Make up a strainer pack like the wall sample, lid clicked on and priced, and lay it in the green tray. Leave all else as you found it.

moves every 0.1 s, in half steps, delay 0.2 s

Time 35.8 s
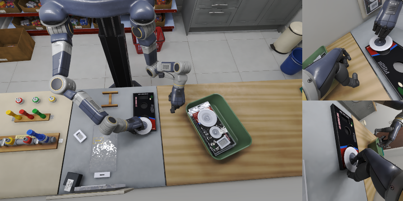C563 R486729318525593474569501573014t515527624i516568625m506543575r490540566l479539560e398671356 L533713349484599497495502600031t516485607i516422607m506456574r491460566l479461559e511718420

Rt500499500i500496500
Rt500503499i500497499m500500499r500500499l500500499
Rt501508498i501494498m500500497r500500497l500500497
hold
Ri500494499m500500497r500500497l501500497
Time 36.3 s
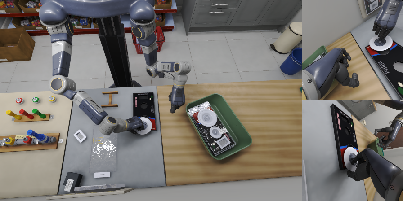C563 R486729318525593474569501573012t515528625i516566626m506543574r490540566l479539560e398670356 L533713349484599497495502600031t516485607i516422607m506456574r491460566l479461559e511718420

Rm500500497r500500497l501501498
Rm500500497l501501498
Rt500507498m500500497r500500497l500500498
hold
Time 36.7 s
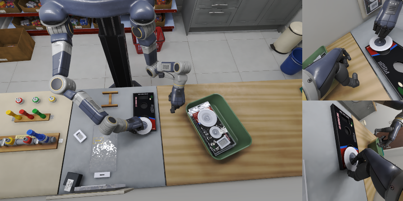C563 R486729318525593474569501573010t515530624i515566625m506544571r490540562l479540556e398670356 L533713349484599497495502600031t516485607i516422607m506456574r491460566l479461559e511718420

R497490503m500500497r500501497l500500498
R499480504
R502482513501500501500e501488496
R503488524503498503500i501493498m500501498r500501499l500501499e500490497
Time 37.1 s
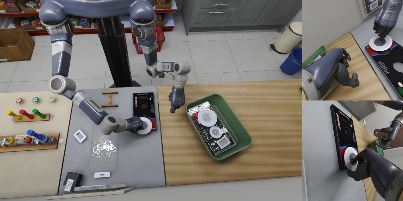C563 R486727318525593474569502573010t515530624i515566626m506544567r490541559l479540553e398670356 L533713349484599497495502600031t516485607i516422607m506456574r491460566l479461559e511718420

R506494532503496503500e501496499
R508498536503496503500e503500500
R507500531503498503500
R504498522
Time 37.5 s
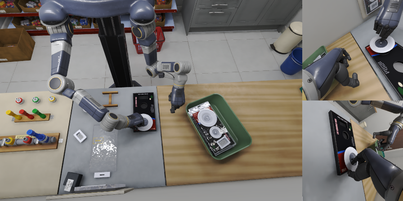C563 R488726323524594477567501574010t515530624i515566625m506545564r490542558l478541552e397669355 L533713349484599497495502600031t516485607i516422607m506456574r491460566l479461559e511718420

R501498511503498500500
hold
R499498501500500500500
hold
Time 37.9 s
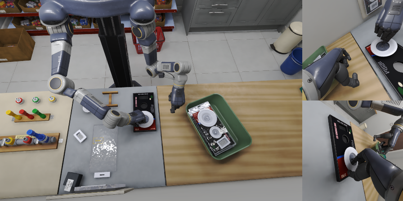C563 R489726327523595479567501575010t515530624i515566625m506545564r490542557l478541552e397669355 L533713349484599497495502600031t516485607i516422607m506456574r491460566l479461559e511718420

R497498503
hold
hold
R497510503501500499500
R497520503
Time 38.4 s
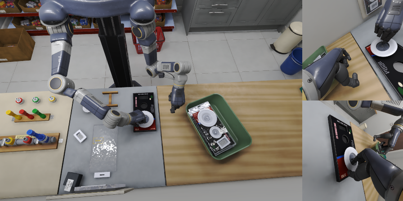C563 R489726327523595479567501575010t515530624i515566625m506545564r490542557l478541552e397669355 L533713349484599497495502600031t516485607i516422607m506456574r491460566l479461559e511718420

R497520503501498499500
R499514501
R499508501
Rt500505499i501495499
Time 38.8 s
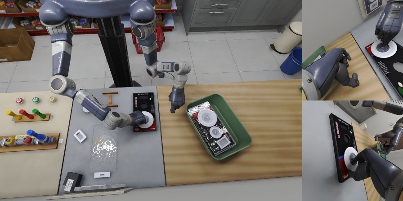C563 R489729327523595479567500575010t515530624i515566625m506545564r490542557l478541552e398671356 L533713349484599497495502600031t516485607i516422607m506456574r491460566l479461559e511718420

Rt500502500i500498500
Rt500499500i500501500
Rt500498500i500502500
Rt500497500i500503500
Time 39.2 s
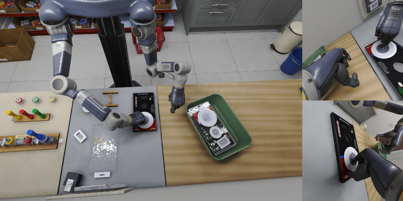C563 R489730327524595480566499575011t515529624i515566625m506545564r490542557l478541552e398671356 L533713349484599497495502600031t516485607i516422607m506456574r491460566l479461559e511718420

Rt500496500i500503500
Rt500496500m500500501r500500501l500500501
Rm500499505r500500503l501498503
Rm500500506r500499504l501497503
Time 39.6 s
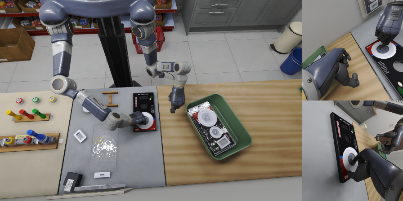C563 R489730327524595480566500575016t514526624i515569626m506545564r490542557l478541552e398671356 L533713349484599497495502600031t516485607i516422607m506456574r491460566l479461559e511718420

Rm500500506r500499502l501498503
Rt501499500m500501503r500500502l500500502
Rm500500502r500500502l500500502
Rm500500502l500500502
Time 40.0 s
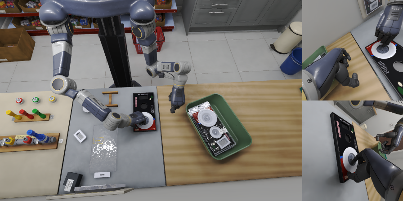C563 R489730327524595480566499575019t514524624i515571626m506544570r490541561l479538556e398671356 L533713349484599497495502600031t516485607i516422607m506456574r491460566l479461559e511718420

Rr500500502
Rm500500502r500500502l500500501
R497494503l500500501
R496478502r500500502l500501501
R492460503500502500500t500496500i500504500m500500501
R477454511499504499500t500487500i500512500r500499501e461482490
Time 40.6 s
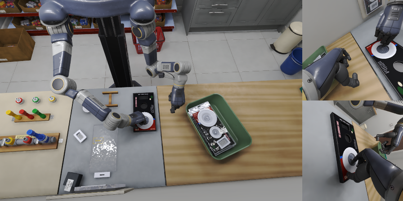C563 R489730327524595480566499575019t515523624i515571626m506544573r490541564l479538558e398671356 L533713349484599497495502600031t516485607i516422607m506456574r491460566l479461559e511718420

R460462518497508497500t500480500i500520500e436488491
R442478523497510497500t500481500i500518500e421500499
R428492527497512497500e408510510
R417498533494516498500e396514520
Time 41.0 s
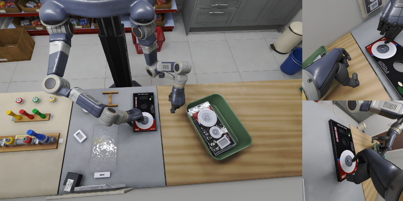C563 R485722329524595478569500573037t515512625i515583626m506544574r491540566l479539559e389668354 L533713349484599497495502600031t516485607i516422607m506456574r491460566l479461559e511718420

R407500538494518498500e389514532
R403500543496518496500e386512544
R403500543496516496500e391510553
R403500543496516496500e399510563
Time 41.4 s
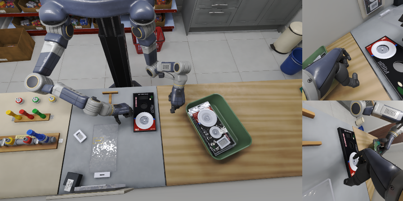C563 R467721335523593471577501564054t515500624i515593626m506544574r491540566l479539559e366671359 L533713349484599497495502600031t516485607i516422607m506456574r491460566l479461559e511718420

R402500541494518498500e401508575
R403500540494518498500e409508585
R403500540496518496500e415506596
R403500540496518496500e421502607
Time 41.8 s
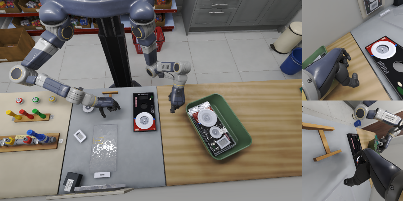C563 R446721344521591464585501553054t515499624i515593626m506544574r491540566l479539559e343673373 L533713349484599497495502600031t516485607i516422607m506456574r491460566l479461559e511718420

R403500540494518498500
R409500537494518498500
R416500535496516499500
R428504530497514500500
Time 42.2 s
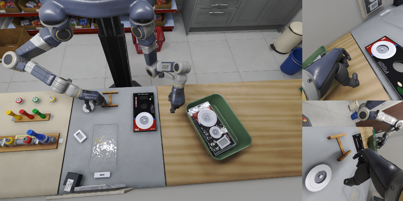C563 R425721352519588457591500541054t515499624i515593626m506544574r491540566l479539559e325674398 L533713349484599497495502600031t516485607i516422607m506456574r491460566l479461559e511718419

R442510523499510499500e485490586
R464516513499506499500
R482518508
R493512505
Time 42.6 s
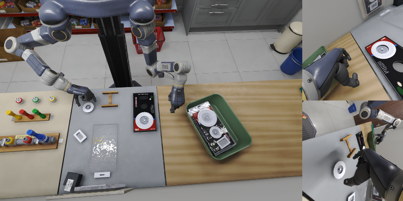C563 R409722358516587453595500531054t515499624i515593626m506544574r491540566l479539559e319673422 L533713349484599497495502600031t516485607i516422607m506456574r491460566l479461559e511718419

hold
hold
hold
hold
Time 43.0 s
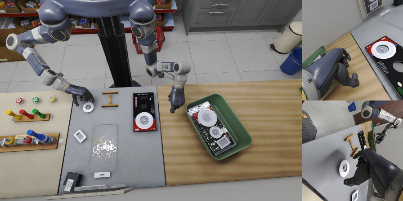C563 R406724359515587452595500530054t515499624i515593626m506544574r491540566l479539559e319673426 L533713349484599497495502600031t516485607i516422607m506456574r491460566l479461559e511718420

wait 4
R500500500
hold
R501498501
R501498501
hold
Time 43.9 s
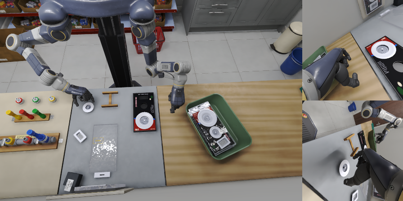C563 R406724359515587453595500530054t515499624i515593626m506544574r491540566l479539559e319673425 L533713349484599497495502600031t516485607i516422607m506456574r491460566l479461559e511718420

R501502501500502500500
R505514497
R508526494
R508530491
R505528491
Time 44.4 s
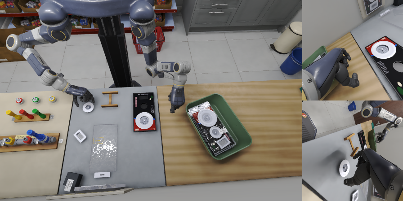C563 R407725359515587453596500530054t515499624i515593626m506544574r491540566l479539559e320674425 L533713349484599497495502600031t516485607i516422607m506456574r491460566l479461559e511718420

R504524496
R501520499
R501510501
R501502501
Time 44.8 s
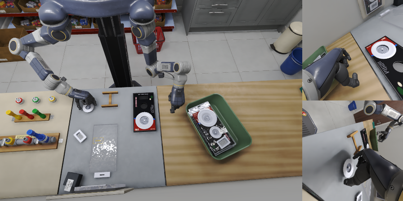C563 R408732357515587453595500530054t515499624i515593626m506544574r491540566l479539559e321678423 L533713349484599497495502600031t516485607i516422607m506456574r491460566l479461559e511718420

hold
Rt500505500i500497500
Ri500496500
Rt500505500
Rt500505500i500496500
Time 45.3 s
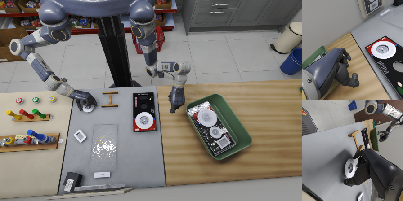C563 R408733356515587453596500530053t515500624i515593626m506544574r491540566l479539559e322679423 L533713349484599497495502600031t516485607i516422607m506456574r491460566l479461559e511718420

Rt500505500i500496500
Rt500505500
Rt500504500i500496500
Rt500501500i500499500
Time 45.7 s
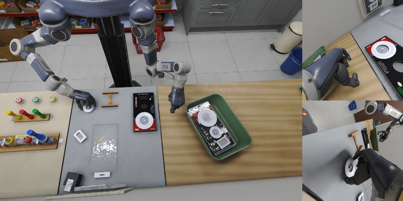C563 R408733356515587453596500530045t515506624i515588626m506544574r491540566l479539559e322679423 L533713349484599497495502600031t516485607i516422607m506456574r491460566l479461559e511718420

Rt500502500i500498500m500500498r500501498l500500499
Rm500500497l500500498
Ri500497500r500500498
Rm500500498r499500498
Rt500503500
R500496503l501500499
R503478503
R507460501
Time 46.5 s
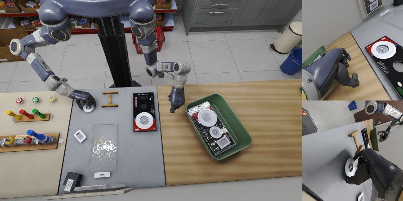C563 R408733356515587453596500530042t515508624i515586626m506544571r490541563l478539557e322679423 L533713349484599497495502600031t516485607i516422607m506456574r491460566l479461559e511718420

R524458503500496500500
R544466504500490500500e501492448
R563480505499488499500e513502431
R577492504499486499500
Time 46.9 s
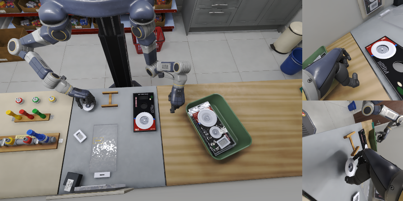C563 R410728356515587453595500530042t515508624i515586626m506544571r490540563l479539556e321677420 L533713349484599497495502600031t516485607i516422607m506456574r491460566l479461559e511718420

R591498506500482500500
R601500507500480500500
R605500508500480500500
R605498508499482499500
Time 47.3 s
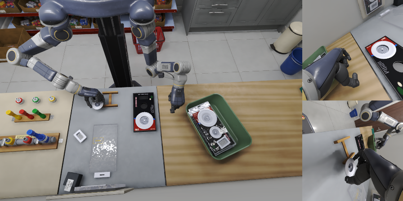C563 R427724357521587455591500541042t515508624i515586626m506544571r490540563l479539556e326679402 L533713349484599497495502600031t516485607i516422607m506456574r491460566l479461559e511718419

R605498508499480499500e580510410
R605498508499480499500e587502414
R604498507500480500500
R604498507500480500500
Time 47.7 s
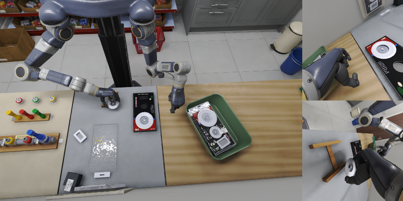C563 R451724358527587458584500554042t515508624i515586626m506544571r490540563l479539556e342683381 L533713349484599497495502600031t516485607i516422607m506456574r491460566l479461559e511718419

R602498508499480499500
R600498508499480499500e598492456
R585498506500484497500e585490468
R571498504500486497500e568494480
